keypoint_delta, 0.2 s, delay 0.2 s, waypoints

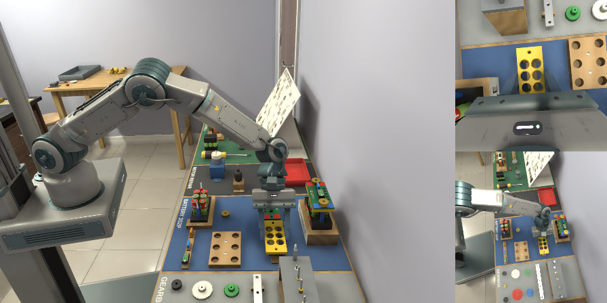R 87 587 606, -3 86 -51, -100 0 5, 52. Base. Camera 623, -3 48 88, 100 6 0

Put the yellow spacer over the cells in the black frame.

R459440520495500501509500499 B500500500
